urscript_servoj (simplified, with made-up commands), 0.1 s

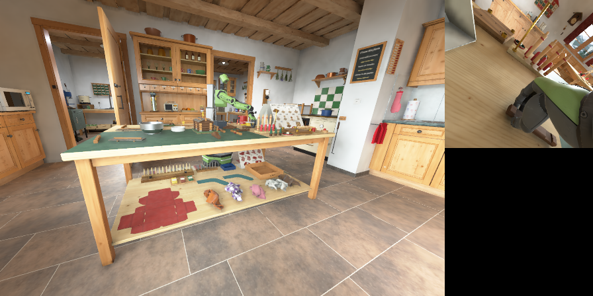R joints 58 44 16 -51 29, 532 -697 776, -8 -4 -100, 44 -90 0, 15, tips 16 30 124, 24 60 125, 7 60 126, -10 42 56. Torso joints 594. Base. Camera 490 -2374 988, -16 95 -27, 98 18 2
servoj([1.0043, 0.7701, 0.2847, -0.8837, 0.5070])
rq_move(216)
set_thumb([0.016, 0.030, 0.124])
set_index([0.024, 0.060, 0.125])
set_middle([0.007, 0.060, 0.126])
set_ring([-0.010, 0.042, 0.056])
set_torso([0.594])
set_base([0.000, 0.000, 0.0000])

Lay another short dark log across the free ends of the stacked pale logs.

servoj([1.0059, 0.7702, 0.2875, -0.8977, 0.5118])
rq_move(254)
set_thumb([0.017, 0.046, 0.119])
set_index([0.023, 0.052, 0.123])
set_middle([0.006, 0.052, 0.122])
set_base([0.000, 0.000, -0.0004])
